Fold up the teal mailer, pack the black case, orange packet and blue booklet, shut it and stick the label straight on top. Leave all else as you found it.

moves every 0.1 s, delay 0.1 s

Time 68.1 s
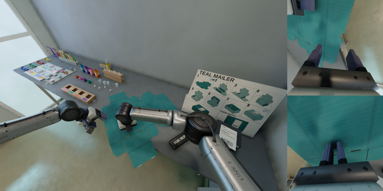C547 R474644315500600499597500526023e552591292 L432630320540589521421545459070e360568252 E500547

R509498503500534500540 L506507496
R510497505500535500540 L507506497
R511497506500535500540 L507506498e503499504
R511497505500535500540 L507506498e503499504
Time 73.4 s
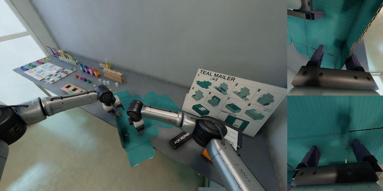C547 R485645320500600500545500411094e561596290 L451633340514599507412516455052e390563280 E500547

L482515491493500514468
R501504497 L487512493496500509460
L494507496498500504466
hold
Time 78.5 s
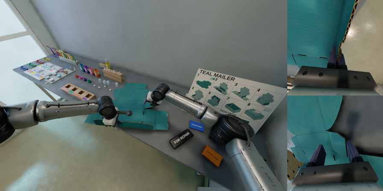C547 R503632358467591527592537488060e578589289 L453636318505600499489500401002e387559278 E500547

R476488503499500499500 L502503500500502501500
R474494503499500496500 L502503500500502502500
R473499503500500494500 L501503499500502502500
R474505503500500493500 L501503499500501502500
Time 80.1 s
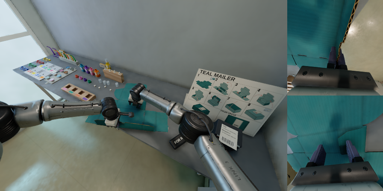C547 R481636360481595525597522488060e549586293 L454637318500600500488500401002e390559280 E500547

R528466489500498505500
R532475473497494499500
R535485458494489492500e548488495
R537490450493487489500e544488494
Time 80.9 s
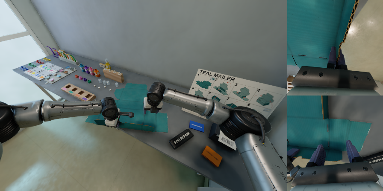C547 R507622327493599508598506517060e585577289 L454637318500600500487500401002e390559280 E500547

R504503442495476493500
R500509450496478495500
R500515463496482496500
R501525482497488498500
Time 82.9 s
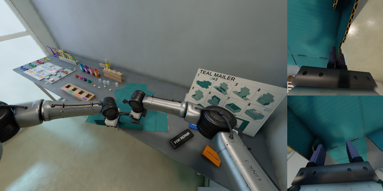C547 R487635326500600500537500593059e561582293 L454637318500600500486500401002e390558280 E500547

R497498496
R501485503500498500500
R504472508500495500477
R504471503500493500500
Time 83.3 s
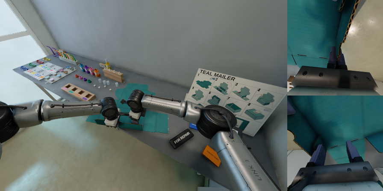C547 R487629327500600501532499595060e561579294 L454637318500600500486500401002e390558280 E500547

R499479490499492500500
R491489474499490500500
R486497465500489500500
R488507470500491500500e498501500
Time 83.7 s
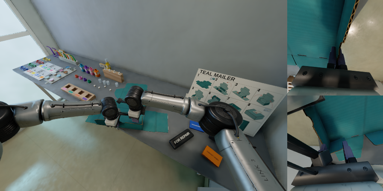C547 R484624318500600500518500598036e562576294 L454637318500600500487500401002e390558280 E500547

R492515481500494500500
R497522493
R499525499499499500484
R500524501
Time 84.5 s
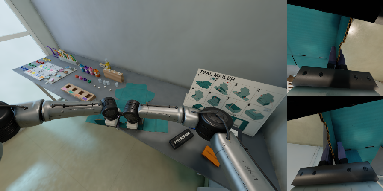C547 R482638314500600500513500599008e560584293 L454637318500600500487500401002e390559280 E500547

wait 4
L500500500500500500500
hold
hold
hold
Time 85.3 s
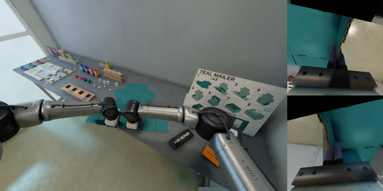C547 R482638314500600500513500599002e560584293 L454637318500600500487501401002e390559280 E500547

L500500500500500500540
L500500500500500500540
L500500500500500500540
L500501500500500500540
L500501500500500500540
L500500500500500500540
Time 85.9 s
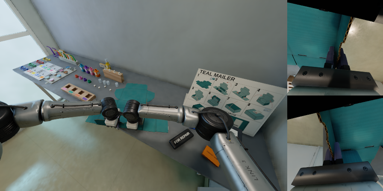C547 R482638314500600500513500599002e560584293 L454638318500600501487501401016e390559280 E500547

L500500500500500500540
hold
L500500500
hold
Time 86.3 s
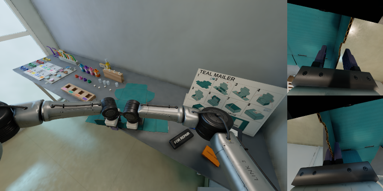C547 R482638314500600500513500599002e560584293 L454638318500600501487501401056e390559280 E500547

hold
hold
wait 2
L494500501499499500500
L478500506
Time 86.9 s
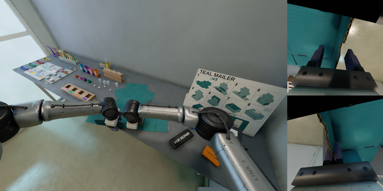C547 R482638314500600500513500599002e560584293 L453637318500600500487500401060e389559279 E500547

L463499510500499500500
L457498511500498500500
L458497510e480498485
L460497510500499501500
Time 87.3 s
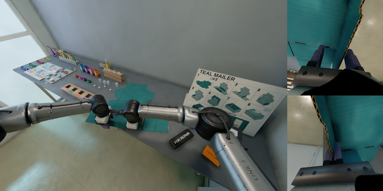C547 R482638314500600500513500599002e561584293 L437637323500600500489500401060e380559273 E500547

L465497513500497501500
L477498517500491500500
L489498520500487500500
L496499522500484500500
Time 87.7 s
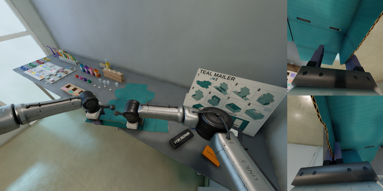C547 R482638314500600500513500599002e561584293 L426636330500600499501499400060e377560271 E500547

L500500521501483500500
L506500520501482500500e516498512
L513500518500482500500e519499514
L519499514500482501500e519500513
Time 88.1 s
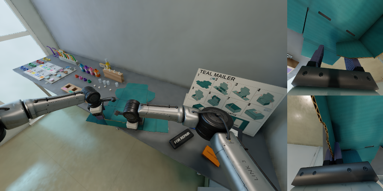C547 R482638314500600500514500599002e561584293 L428635338500600500527500404060e384560276 E500547

L522500505500483501500e516498510
L525500495500483500500
L524500487500483500500
L518500484500483500500
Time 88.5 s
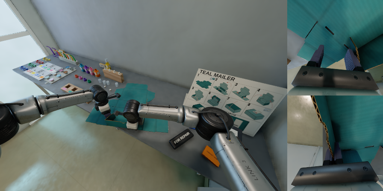C547 R482638314500600500513500599002e561584293 L438635337500600500551500414060e389559279 E500547

L512500483500485500500
L509500483500489500500
L507500486500494500500
L503500492500497500500
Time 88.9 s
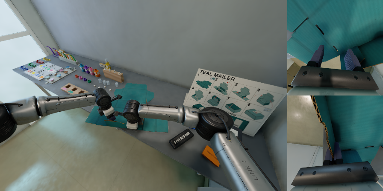C547 R482638314500600500510500599002e561584293 L442635331500600500564501424060e388558279 E500547

hold
L501501498
hold
hold
L496500502499498500500
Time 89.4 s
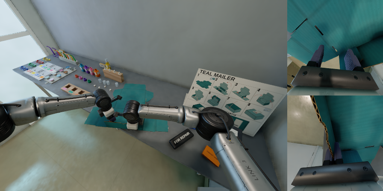C547 R482638313500600500510500600002e561584293 L442635330500600500565500424060e388558278 E500547

L485500512499491500500e498501499
L473500519500485500500e495501497
L466500518501483500500e491500494
L467499515500483500500
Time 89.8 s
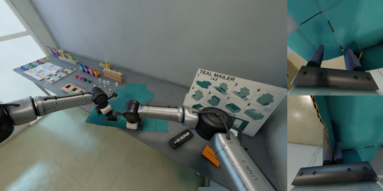C547 R482638314500600500512500599002e560584293 L433635336500600500578500438060e386558277 E500547

L474496517500483500500
L484495522500484498500
L496495527500486493500
L504497528499487489500
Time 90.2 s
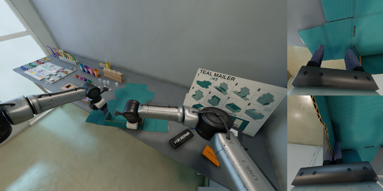C547 R482638314500600500512500599002e561584293 L425633345505600500591495458060e386561278 E500547

L507497529499488487500
L508497529499489487500
L509496528499488487500
L509496528499488487500e521513512
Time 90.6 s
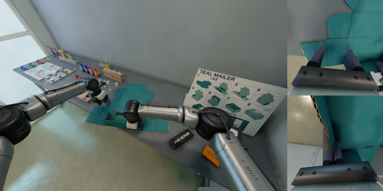C547 R482638314500600500512500599002e561584293 L428632358524597500594476475060e392568282 E500547

L509496529499488487500
L507497524500490490500
L504499512500495495500
hold
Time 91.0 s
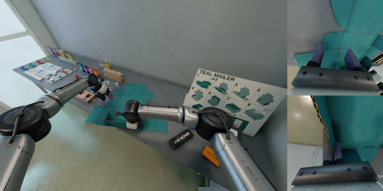C547 R482638314500600500512500599002e560584293 L431631367538593503592463488060e400572286 E500547

L500501500
hold
L500500500
hold
hold
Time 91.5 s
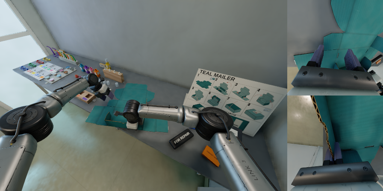C547 R482638314500600500513500599002e560584293 L431631367538592503592463488060e401573286 E500547

L499499500
hold
hold
hold
R501498500500500502500 L499513500
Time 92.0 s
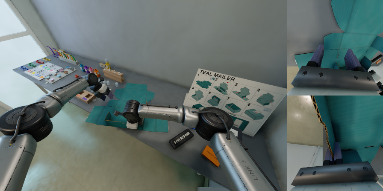C547 R482638314500600500513500599002e560584293 L431631367538592503592463488060e401573286 E500547

R501497500500500504500 L498525500
R502496499500500504500 L499526499
R502496499501500504500 L501518499
L504509500
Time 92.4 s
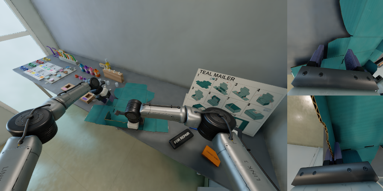C547 R482636314495600501512500599002e564584293 L431640367538592503592463488060e403579287 E500547

L508502499
L510497499
L508494499
L507489499
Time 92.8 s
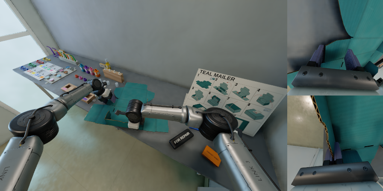C547 R483636314495600501513499599002e564584293 L434640367538593503592463488060e403578287 E500547

L506484499e497488499
L509481499e499484500
L514480498
R499501500499499500500 L520484497500500500500
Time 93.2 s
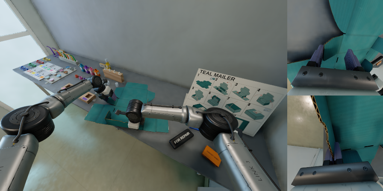C547 R483636314495600501514499599002e564584293 L438632366538593503592463488060e402572287 E500547

R499502500499499499500 L524488497500499502500
R498503500500499498500 L526495497501500504500
R498502500500499498500 L527501496501500505500
R499502500499499499500 L527507496501500506500
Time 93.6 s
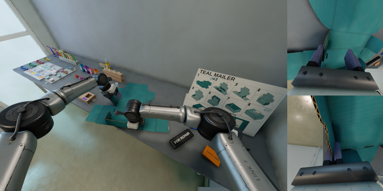C547 R482637314499600501514499599002e562584293 L449629365533594504594468488060e405568288 E500547

R499502500499499499500 L526510496501500506500
L523513497501500506500e519498507
L519515498501500505500
R500500500 L515517498500500504500
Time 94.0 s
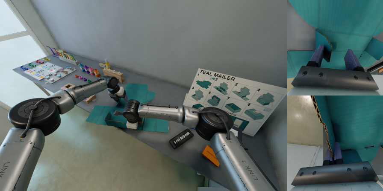C547 R482638314500600500514500599002e561584293 L459634364524597506596477487060e412568290 E500547

L512520498500500503500
L508519499
L505516499
L502510499
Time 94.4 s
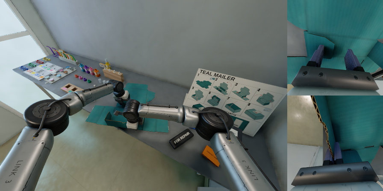C547 R482638314500600500513500599002e561584293 L462641363521598506597480488060e416572291 E500547

hold
hold
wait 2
L501504499
L497494500
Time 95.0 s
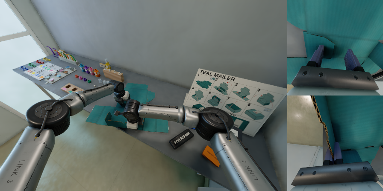C547 R482638314500600500513500599002e561584293 L463641363520598506597481488060e417572291 E500547

L491482501500500497500
L484476502500500495500
R499500500 L479480504500500495460e483491495
L478490508502500499460e491495498
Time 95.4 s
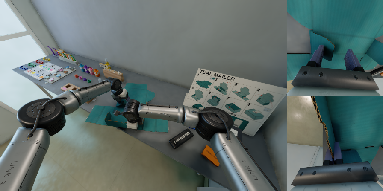C547 R482638314500600500513500599002e561584293 L458634363524597505596476488060e411568290 E500547

L480500513505500505460e499498499
L482508516507499509460e506501502
L483509517508499511466e510499503
L482511518509499512500e510502503
